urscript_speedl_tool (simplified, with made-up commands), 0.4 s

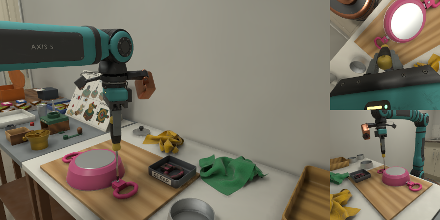R -135 235 592, -1 100 -1, -39 0 92, 31. Camera 440, 1 29 96, 100 -2 0

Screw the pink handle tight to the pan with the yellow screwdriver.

speedl(in_tool([0.001, 0.001, 0.000, 0.03, 0.00, -2.04]), a=5)
rq_move(205)
